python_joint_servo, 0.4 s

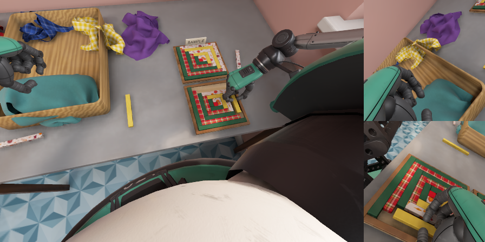R joints 40 100 -71 113 132 -51 -85, 267 -358 13, -20 4 -98, 27 96 -2, 4, tips 18 33 106, 18 59 108, 7 45 63, -10 42 56, -22 42 51. L joints 73 66 -67 124 68 -61 25, 468 153 174, 0 -1 -100, -83 56 -1, 9, tips 18 -29 107, 18 -64 108, 7 -43 74, -10 -41 66, -21 -39 60. Torso joints 245. Base. Head -27 61. Camera 108 -31 493, 32 -23 -92, -46 -89 6
right.servo_j([0.696, 1.754, -1.248, 1.967, 2.301, -0.889, -1.492])
right.gripper.move(0.004)
right.move_thumb(0.018, 0.033, 0.106)
right.move_index(0.018, 0.059, 0.108)
right.move_middle(0.007, 0.045, 0.063)
right.move_ring(-0.010, 0.042, 0.056)
right.move_little(-0.022, 0.042, 0.051)
left.servo_j([1.274, 1.160, -1.163, 2.171, 1.190, -1.073, 0.433])
left.gripper.move(0.009)
left.move_thumb(0.018, -0.029, 0.107)
left.move_index(0.018, -0.064, 0.108)
left.move_middle(0.007, -0.043, 0.074)
left.move_ring(-0.010, -0.041, 0.066)
left.move_little(-0.021, -0.039, 0.060)
torso.move(0.245)
base.move(0.000, 0.000, 0.000)
head.move(-0.478, 1.058)

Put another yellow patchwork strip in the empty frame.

right.servo_j([0.691, 1.756, -1.248, 1.997, 2.285, -0.865, -1.471])
right.move_thumb(0.018, 0.032, 0.107)
right.move_index(0.018, 0.060, 0.108)
right.move_ring(-0.010, 0.041, 0.056)
right.move_little(-0.021, 0.042, 0.051)
left.gripper.move(0.010)
left.move_index(0.018, -0.064, 0.107)
left.move_middle(0.007, -0.044, 0.074)
left.move_ring(-0.010, -0.040, 0.065)
head.move(-0.478, 1.057)
